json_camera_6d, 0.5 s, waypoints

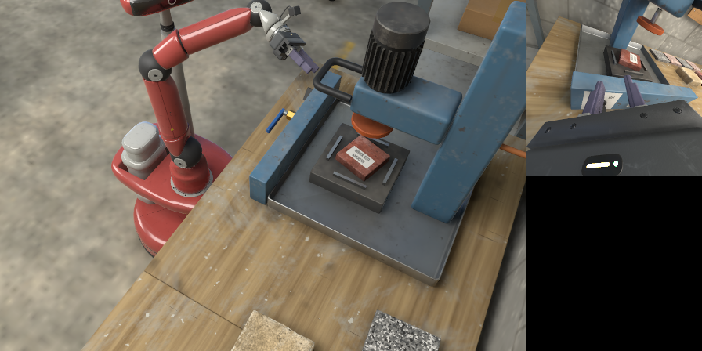R 131 -298 1260, 65 74 -17, -48 22 -85, 36. Camera 1849, 1 -59 -81
{"arm": {"position": [0.131, -0.298, 1.260], "rotation": [0.590, -0.632, -0.503, -0.482, 0.224, -0.847], "gripper": 0.036}}

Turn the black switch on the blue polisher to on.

{"arm": {"position": [0.113, -0.272, 1.336], "rotation": [0.651, -0.693, -0.310, -0.355, 0.084, -0.931], "gripper": 0.036}}
